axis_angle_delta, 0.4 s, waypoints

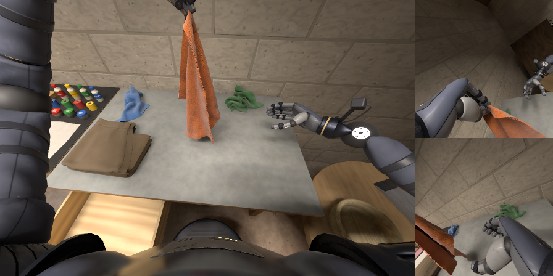R 481 -232 1021, 9 94 -34, 100 -9 0, 70, tips 15 4 124, 21 89 125, 4 89 126, -12 90 122, -28 91 108. L 525 42 1302, 21 -45 -87, -36 79 -50, 0, tips 15 -40 125, 21 -51 126, 4 -52 127, -12 -47 122, -28 -49 109. Base. Head 0 53. Camera 125 0 1366, 61 0 -80, 0 -100 0

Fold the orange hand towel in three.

right position: 0.1 -0.1 0.0; gripper: 6.9; index: 0.0 0.0 0.0; middle: 0.0 0.0 0.0; ring: 0.0 0.0 0.0; little: 0.0 -0.1 0.0
left position: 0.6 0.4 0.0; rotation: 0.00 0.01 1.00 16.7; thumb: 0.5 -3.4 -1.9; index: -0.3 2.1 -1.0; middle: 0.1 1.2 -0.6; ring: 0.0 -0.1 0.0; little: 0.0 0.0 0.0
base: 0.0 0.0 0.1
head: -0.1 0.0
